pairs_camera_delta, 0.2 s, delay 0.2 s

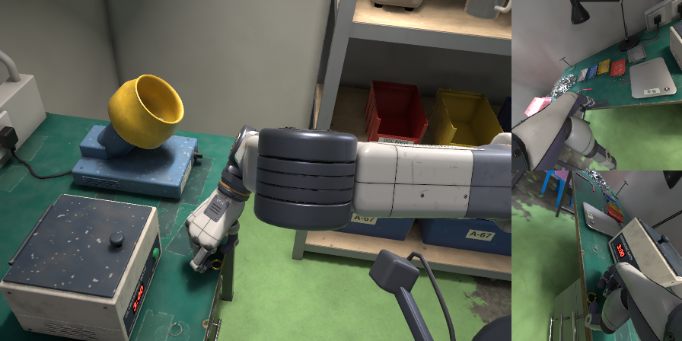R -74 167 801, -6 75 66, -66 46 -59, 17, tips 17 24 106, 17 69 107, 6 44 74, -10 40 66, -21 39 59. L 38 268 323, -6 75 66, 92 -21 33, 96, tips 15 12 123, 21 -106 124, 4 -106 125, -13 -107 122, -28 -104 102. Base. Camera 672, 6 -75 -66

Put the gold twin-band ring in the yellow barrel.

R: position x=-2 y=+14 z=+12 rotation rx=+0.5 ry=-6.9 rz=-6.2 grip=+1 thumb thumb_x=+0 thumb_y=+0 thumb_z=+0 index index_x=+0 index_y=+0 index_z=+0 middle middle_x=+0 middle_y=+0 middle_z=+1 ring ring_x=+0 ring_y=+0 ring_z=+0 little little_x=+0 little_y=+0 little_z=+0 | L: position x=+0 y=+0 z=+0 | base forward=+0 left=+0 turn_left=+0.0
